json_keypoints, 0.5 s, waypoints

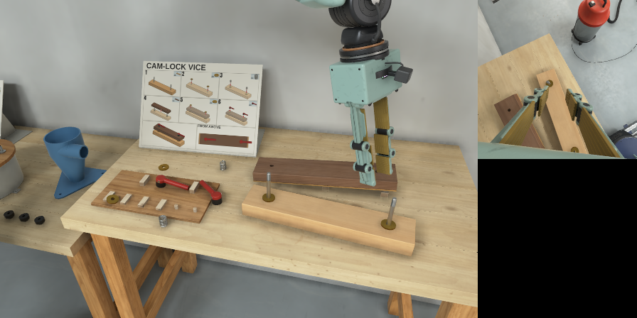R 1063 375 1024, 23 -14 -96, -58 -81 -2, 48. Camera 975 -330 1490, -25 80 -55, 96 27 -4
{"arm": {"points": [1035.5, 391.7, 1139.6, 1082.8, 402.9, 1024.7, 1043.4, 347.8, 1023.1]}}

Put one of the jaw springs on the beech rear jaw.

{"arm": {"points": [860.4, 366.3, 1121.9, 900.9, 357.9, 1004.7, 839.9, 336.1, 1003.1]}}
